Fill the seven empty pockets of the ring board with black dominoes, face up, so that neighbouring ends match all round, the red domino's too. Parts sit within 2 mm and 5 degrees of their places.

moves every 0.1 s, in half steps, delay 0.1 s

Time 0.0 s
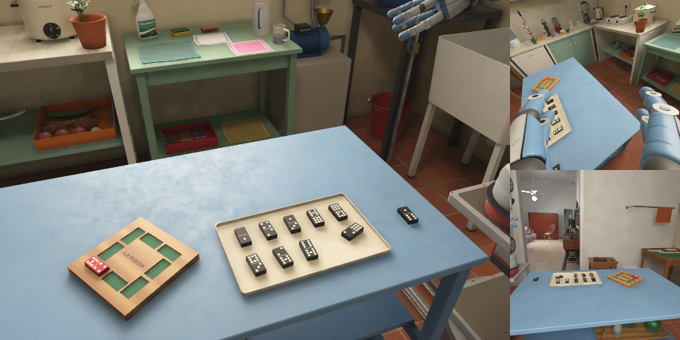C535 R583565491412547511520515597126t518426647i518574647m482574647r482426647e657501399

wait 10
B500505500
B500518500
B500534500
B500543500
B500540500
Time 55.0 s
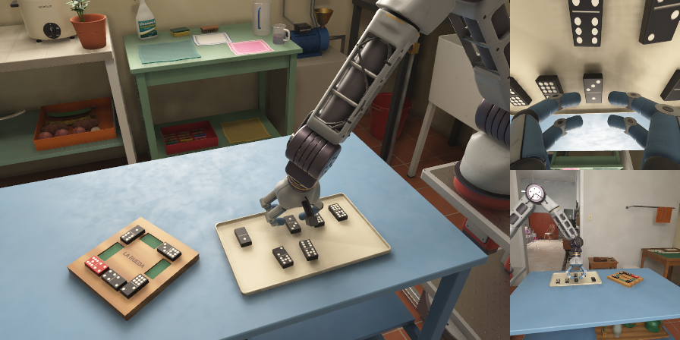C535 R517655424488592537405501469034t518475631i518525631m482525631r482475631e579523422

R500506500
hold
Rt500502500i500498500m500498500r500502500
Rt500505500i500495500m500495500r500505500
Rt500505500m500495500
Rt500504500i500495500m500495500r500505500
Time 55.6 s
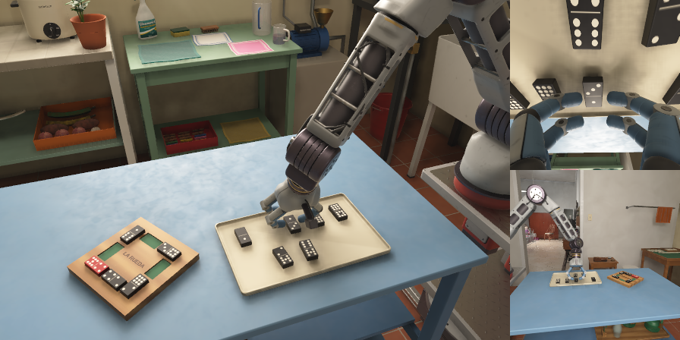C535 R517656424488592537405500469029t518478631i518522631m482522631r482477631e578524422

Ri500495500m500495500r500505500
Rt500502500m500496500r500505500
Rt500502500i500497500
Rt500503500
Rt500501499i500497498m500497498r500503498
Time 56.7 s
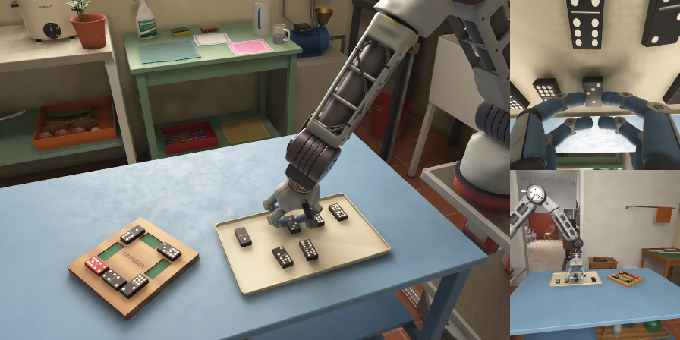C535 R517656424488592537405500469019t518481631i518516631m482511629r482489629e578524422

hold
R500500500
R500496500i500497499m500501500r500499500
R496486499499500502500t500501499i500498499r500498500
R490472499496498505500m500502501r500498501
R464460495493492508500
R428452488491484510500t500501500i500499500m500502501r500499501
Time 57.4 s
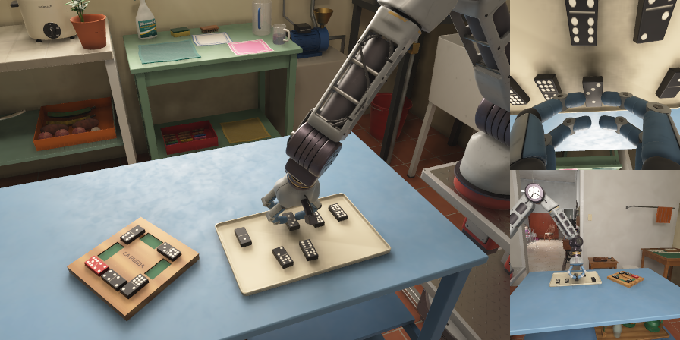C535 R516652424486592536405498468019t518481630i518516631m482513629r482487630e580523423

R395454480493476508500
R377462476496472507500r500499500
R369476476499470504500
R367482475499470502500i500499499
R368490473502470501500
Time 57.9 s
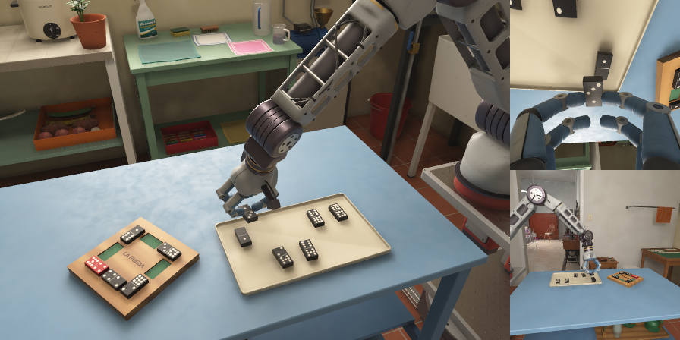C535 R488643418475593527415492449019t518481631i518516631m482514630r482486630e576526425

R370494474504470499500
R374502473507472498500
R378506474507474498500
R386510475507476498500
R394514477506478500500
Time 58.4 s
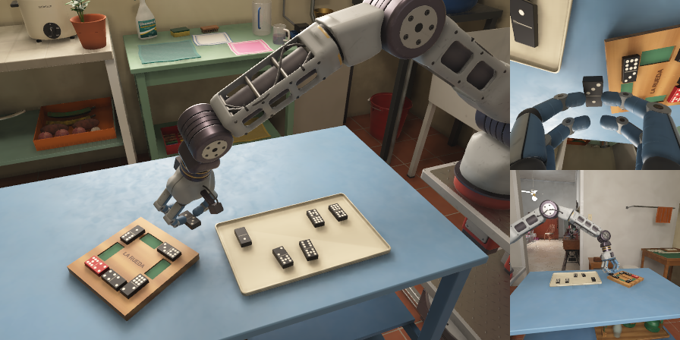C535 R456643411471593525429496429019t518481631i518516631m482514630r482486630e559545422

R412518481504482499500
R431522487503486499500i500498499
R452520491502490501500
R472520495
R486514498
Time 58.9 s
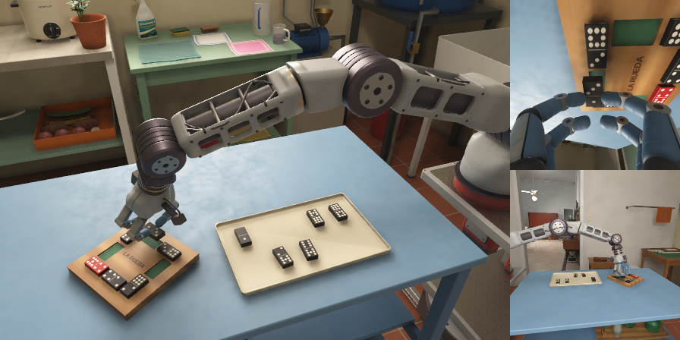C535 R438647407469592524439500421019t518481631i518516631m482514630r482486630e546571419

Rr500501500
hold
hold
hold
R498510499501500496500
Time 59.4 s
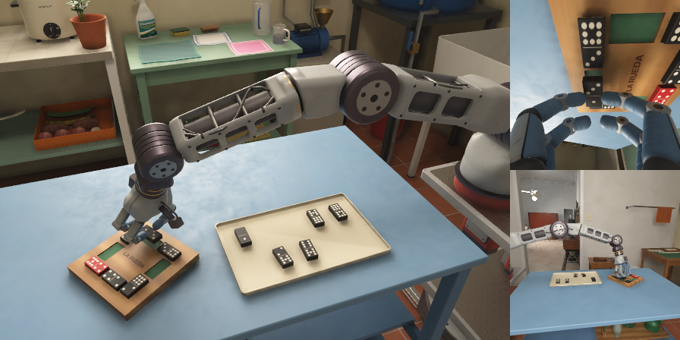C535 R437649407469592524439500421019t518481631i518516631m482514630r482486630e545574419

R499518497502502494500i500499500r500499500
R499522497
R500512500
R499508502
R500508500
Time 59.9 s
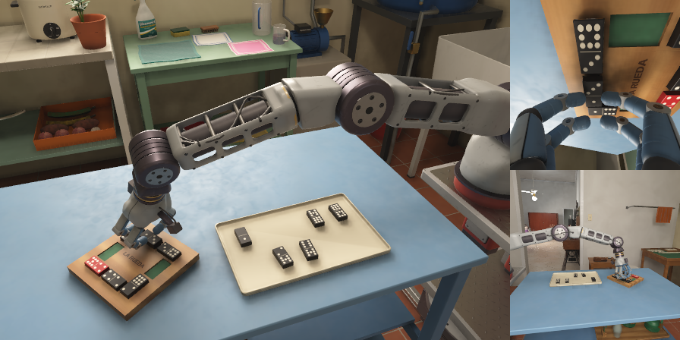C535 R437652407471593525438502421019t518481631i518516631m482514630r482486630e544579418

Ri500499500
Rt500499500i500501500
R500502500m500501500r500499500
Rt500498500i500502500m500502500
Ri500502500r500498500
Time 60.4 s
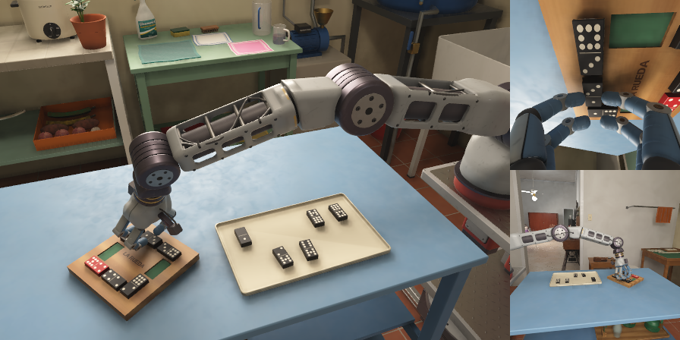C535 R437653407471593525438502421020t518480631i518517631m482515630r482485630e544580418

Rt500496500i500504500m500504500r500496500
Rt500494500i500507500m500508500r500492500
Rt500495500i500507500m500509500r500491500
Rt500498500
hold
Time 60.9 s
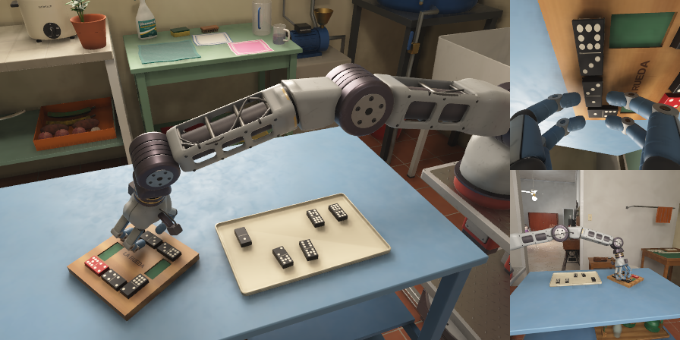C535 R437653407471593525438502421033t518474631i518524631m482523630r482477630e544580418

hold
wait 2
R504490501501498498500
R511480504501494498500
R527472506506484495500
R544468512509474490500
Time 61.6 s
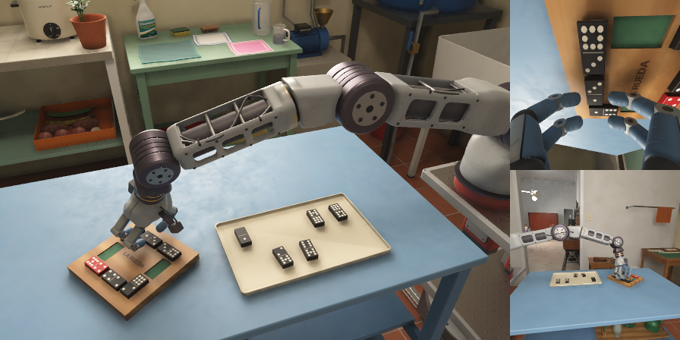C535 R438652407472593524440503420035t518474631i518525631m482525630r482475630e545577419

R567470515515460486500
R585472523518450483500
R603478526519440481500
R611482528519436479500
R616484530521432479500
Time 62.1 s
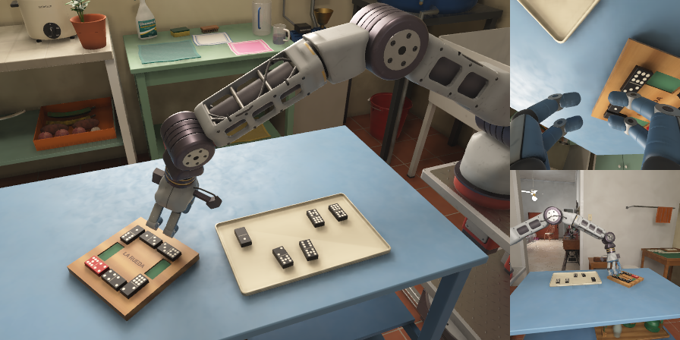C535 R455645412473593526473519406035t518474631i518525631m482525630r482475630e555551421

R620490531522428477500
R623492535520426477500
R625494535520426475500
R626496533522424476500
R624500533523422474500
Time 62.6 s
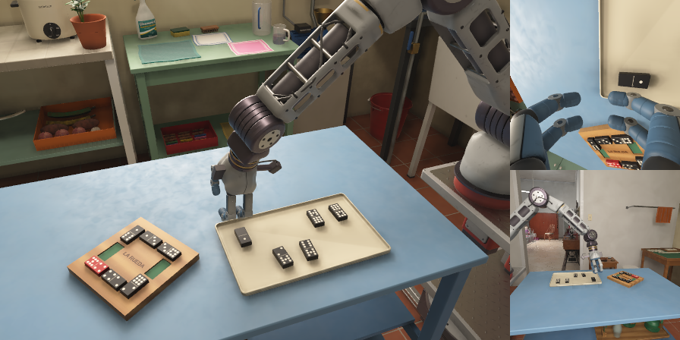C535 R485642420473593526537535414035t518474631i518525631m482525630r482475630e574527426

R624502533524422472500
R625502531524422472500
R625506529524420470500
R623508528525420468500
R618514524523422465500
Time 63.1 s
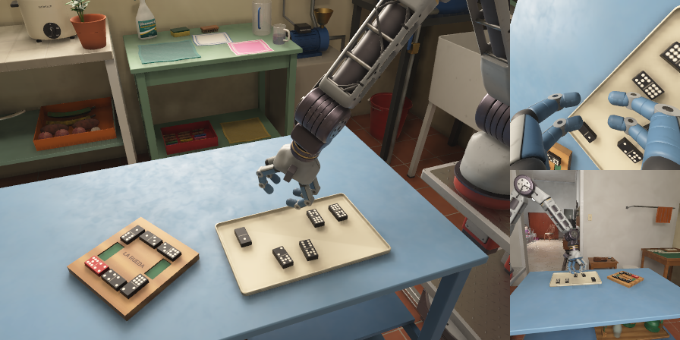C535 R516642428475593527588533466035t518474631i518525631m482525630r482475630e591513431

R611518520524426464500
R593524517521436467500
R574524513518448470500
R546524508513466479500
R524522503509482486500
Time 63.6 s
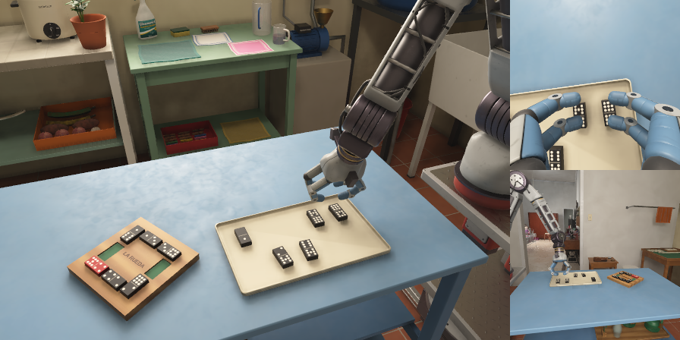C535 R542647434484593533596507528035t518474631i518525631m482525630r482475630e599509431

R510514501
R502504501501498498500
R500500500
hold
hold
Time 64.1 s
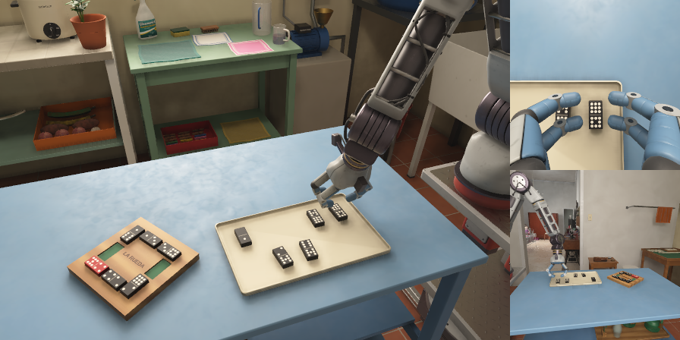C535 R545650434486593535593500536035t518474631i518525631m482525630r482475630e598510430

hold
R501516496
R502532494
R503536497501500498500
R503526499
R500514500
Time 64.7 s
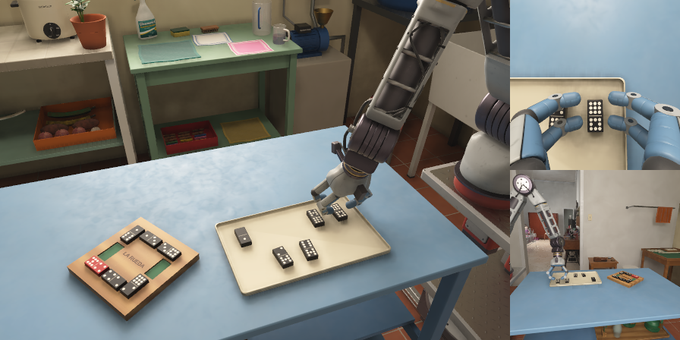C535 R546655434487593535593499536035t518474631i518525631m482525630r482475630e594513428

hold
hold
Rt500504499i500498499m500499500r500501500
Rt500507499i500494499m500495500r500505500
Rt500506500
Ri500495500r500505500
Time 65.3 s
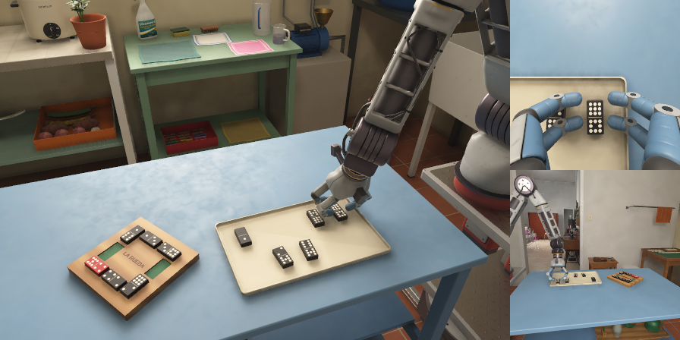C535 R546656434487593535593499536030t518478630i518524631m482524630r482476630e592514427

Ri500495500m500495500r500505500
Rt500501500r500505500
Rt500502500m500496500
Rt500498500i500499500m500499500r500501500
Rt500500499i500497499m500497499r500503499
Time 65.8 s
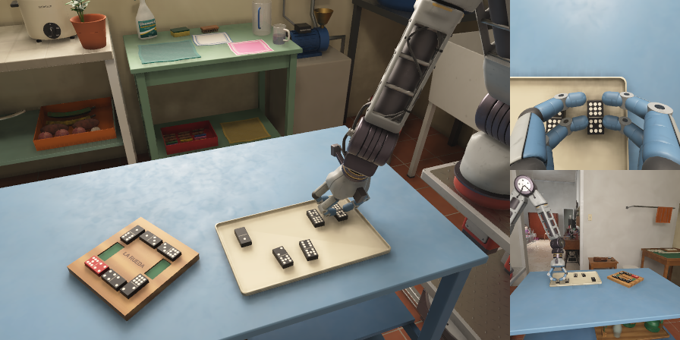C535 R546656434487593535593499536018t518482631i518517630m482518630r482483631e592513427

Rt500503498i500493497m500493497r500507497
Rt500506497i500490495m500490495r500510495
hold
Ri500496498
Rt500498502i500508504m500498500r500501500
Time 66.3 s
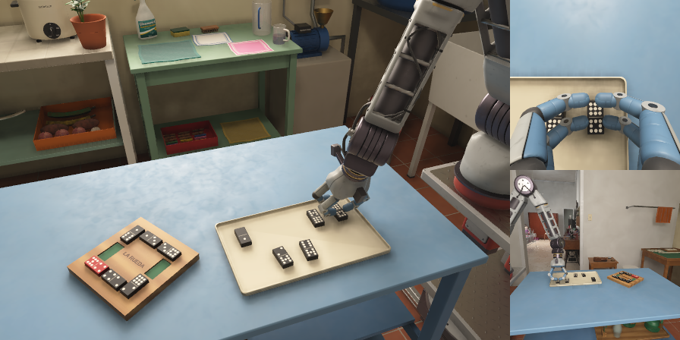C535 R546656434487593535593499536005t518486628i518507626m482518630r482483630e592513427

Rt500498503i500509505
Rm500497500r500502500
Rt500499501
hold
R500500500m500496499
R500498500r500503499
R500488500499504504500
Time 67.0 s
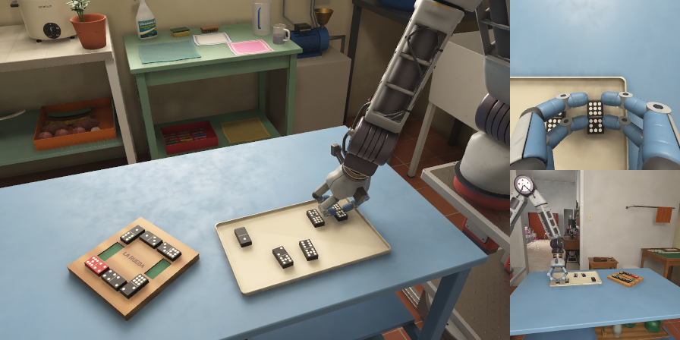C535 R546656433487593535593499536016t518484630i518516631m482518631r482483631e592513427

R498476499495512509500m500496499r500504499
R495466494493532517500
R489464488488558524500
R483466480483580526500m500495498r500505498
R478472476481590528500
